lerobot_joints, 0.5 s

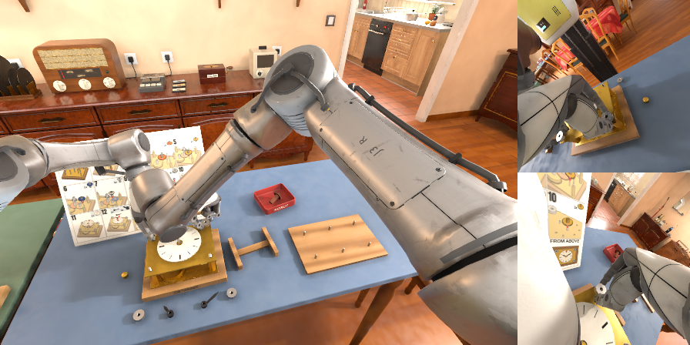R joints 103 20 -115 99 78 -82 156, 640 -17 99, 2 -3 -100, 58 -82 4, 10, tips 15 31 134, 17 67 136, 7 48 68, -11 47 60. L joints 91 26 -127 42 -25 95 24, 642 128 99, -3 -1 -100, 99 16 -3, 10, tips 15 -32 134, 17 -68 135, 7 -48 68, -12 -47 60. Torso joints 727. Base. Camera 141 -23 639, 76 -23 -61, -28 -96 0
{"right_j1.pos": 102.6, "right_j2.pos": 19.5, "right_j3.pos": -114.8, "right_j4.pos": 98.5, "right_j5.pos": 78.4, "right_j6.pos": -82.0, "right_j7.pos": 155.9, "right_grip.pos": 10, "right_thumb_x.pos": 15.3, "right_thumb_y.pos": 31.1, "right_thumb_z.pos": 134.4, "right_index_x.pos": 16.5, "right_index_y.pos": 66.7, "right_index_z.pos": 135.7, "right_middle_x.pos": 7.3, "right_middle_y.pos": 48.3, "right_middle_z.pos": 67.7, "right_ring_x.pos": -10.8, "right_ring_y.pos": 46.9, "right_ring_z.pos": 60.3, "left_j1.pos": 90.8, "left_j2.pos": 25.8, "left_j3.pos": -127.3, "left_j4.pos": 42.1, "left_j5.pos": -25.2, "left_j6.pos": 94.8, "left_j7.pos": 24.4, "left_grip.pos": 10, "left_thumb_x.pos": 15.5, "left_thumb_y.pos": -31.8, "left_thumb_z.pos": 134.2, "left_index_x.pos": 16.8, "left_index_y.pos": -67.6, "left_index_z.pos": 135.3, "left_middle_x.pos": 7.2, "left_middle_y.pos": -48.3, "left_middle_z.pos": 68.1, "left_ring_x.pos": -11.5, "left_ring_y.pos": -46.9, "left_ring_z.pos": 60.2, "t1.pos": 727.0, "forward.pos": 0.0, "left.pos": 0.0, "turn_left.pos": 0.0}

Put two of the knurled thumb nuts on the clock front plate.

{"right_j1.pos": 103.2, "right_j2.pos": 34.3, "right_j3.pos": -124.5, "right_j4.pos": 112.9, "right_j5.pos": 37.4, "right_j6.pos": -53.0, "right_j7.pos": 126.6, "right_grip.pos": 17, "right_thumb_x.pos": 14.5, "right_thumb_y.pos": 25.2, "right_thumb_z.pos": 134.4, "right_index_x.pos": 16.1, "right_index_y.pos": 73.2, "right_index_z.pos": 135.6, "right_middle_x.pos": 7.2, "right_middle_y.pos": 47.8, "right_middle_z.pos": 70.2, "right_ring_x.pos": -10.8, "right_ring_y.pos": 45.9, "right_ring_z.pos": 62.8, "left_j1.pos": 90.4, "left_j2.pos": 45.3, "left_j3.pos": -121.2, "left_j4.pos": 70.1, "left_j5.pos": -13.2, "left_j6.pos": 56.9, "left_j7.pos": 67.4, "left_grip.pos": 17, "left_thumb_x.pos": 14.7, "left_thumb_y.pos": -26.3, "left_thumb_z.pos": 134.0, "left_index_x.pos": 16.4, "left_index_y.pos": -73.6, "left_index_z.pos": 135.3, "left_middle_x.pos": 7.2, "left_middle_y.pos": -48.3, "left_middle_z.pos": 69.1, "left_ring_x.pos": -11.6, "left_ring_y.pos": -45.9, "left_ring_z.pos": 62.7, "t1.pos": 726.4, "forward.pos": 0.0, "left.pos": -0.1, "turn_left.pos": 0.0}
